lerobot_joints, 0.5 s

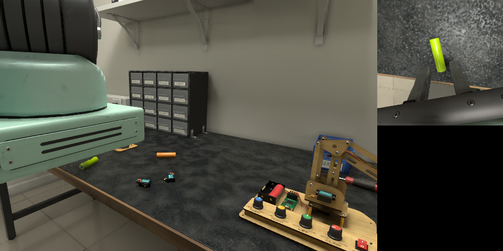R joints -64 40 -5 138 27 -5 13, 413 171 806, 13 5 -99, 35 -94 0, 34. Torso joints 675. Camera 94 -435 1041, 80 56 -22, 58 -81 2
{"j1.pos": -64.3, "j2.pos": 40.0, "j3.pos": -5.0, "j4.pos": 138.0, "j5.pos": 26.8, "j6.pos": -4.6, "j7.pos": 13.2, "grip.pos": 31, "t1.pos": 675.1}

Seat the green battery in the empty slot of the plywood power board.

{"j1.pos": -62.2, "j2.pos": 45.2, "j3.pos": -1.7, "j4.pos": 137.5, "j5.pos": 26.4, "j6.pos": -10.6, "j7.pos": 14.1, "grip.pos": 31, "t1.pos": 675.1}
